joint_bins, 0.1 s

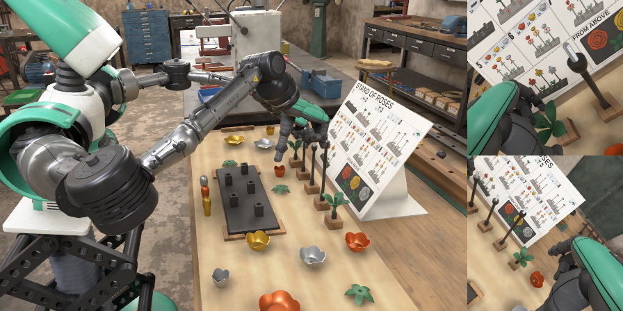R joints 115 58 -82 100 86 -73 24, 577 -205 258, 1 0 -100, 94 35 1, 72, tips 15 -12 123, 15 106 124, 6 44 75, -10 40 66, -22 39 59. L joints 101 41 -94 82 63 -60 51, 678 182 85, 0 0 -100, -100 -2 0, 36, tips 15 -12 124, 15 -82 125, 6 -44 74, -10 -40 66, -21 -39 60. Torso joints 188. Base. Camera 360 -895 598, 9 89 -44, 99 -12 -4

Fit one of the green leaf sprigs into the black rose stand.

128 128 128 128 128 128 128 191 128 128 128 128 128 128 128 128 128 128 128 128 128 128 128 127 128 128 127 127 129 128 95 128 128 128 128 128 128 128 128 128 128 128 128 128 128 128 128 128 128 128
